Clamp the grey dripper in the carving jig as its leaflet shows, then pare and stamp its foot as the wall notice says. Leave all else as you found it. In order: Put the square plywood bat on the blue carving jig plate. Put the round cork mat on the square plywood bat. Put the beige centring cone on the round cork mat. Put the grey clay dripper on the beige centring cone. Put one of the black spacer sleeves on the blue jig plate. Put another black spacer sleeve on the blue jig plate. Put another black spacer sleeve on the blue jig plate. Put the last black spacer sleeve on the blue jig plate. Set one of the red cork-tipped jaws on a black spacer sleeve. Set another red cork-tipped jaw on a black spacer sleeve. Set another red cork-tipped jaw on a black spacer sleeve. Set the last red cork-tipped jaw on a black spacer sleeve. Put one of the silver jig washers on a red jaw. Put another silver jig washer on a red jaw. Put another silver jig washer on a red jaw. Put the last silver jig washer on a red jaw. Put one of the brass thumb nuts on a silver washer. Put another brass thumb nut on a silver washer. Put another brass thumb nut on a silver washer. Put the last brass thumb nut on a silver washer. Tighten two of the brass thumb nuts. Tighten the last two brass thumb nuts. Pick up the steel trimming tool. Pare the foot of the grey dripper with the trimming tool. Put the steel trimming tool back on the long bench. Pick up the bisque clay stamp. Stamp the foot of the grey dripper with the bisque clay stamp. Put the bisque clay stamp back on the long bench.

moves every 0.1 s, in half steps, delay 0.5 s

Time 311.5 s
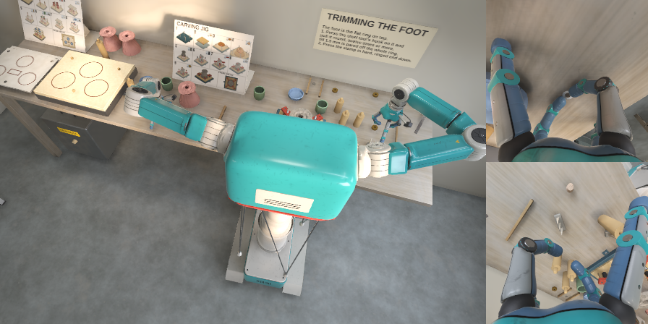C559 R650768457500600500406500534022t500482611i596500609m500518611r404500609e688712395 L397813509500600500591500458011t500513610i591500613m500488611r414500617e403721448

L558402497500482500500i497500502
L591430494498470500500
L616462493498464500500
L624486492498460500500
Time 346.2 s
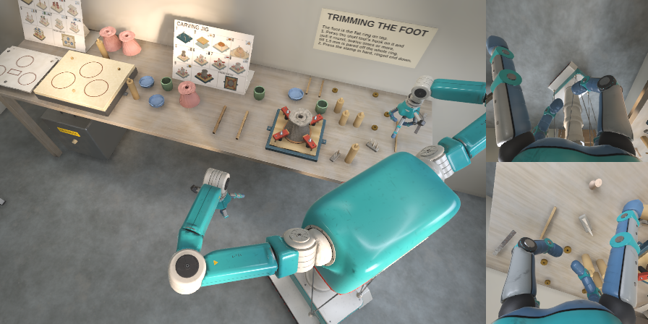C559 R669771466500600500416500555022t500482611i592500612m500518611r404500609e721693419 L478772369500600500454500589022t500518611i594500610m500483611r406500610e464709295

B529497500
B516496511
hold
hold
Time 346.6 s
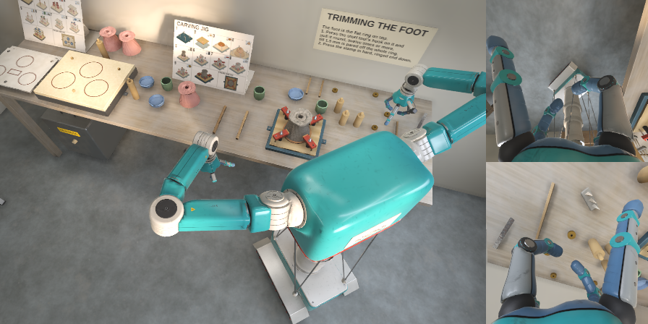C559 R668772483500600500423500564022t500482611i592500612m500518611r404500609e714693431 L467772408500600500464500593022t500518611i594500610m500483611r406500610e443709339

hold
hold
hold
hold
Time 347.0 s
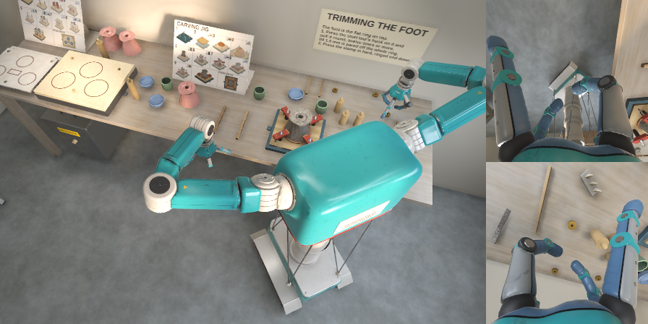C559 R666772489500600500423500564022t500482611i592500612m500518611r404500609e711692437 L464772416500600500465500594022t500518611i594500610m500483611r406500610e440709347

hold
hold
hold
Ri503500497 B500500500
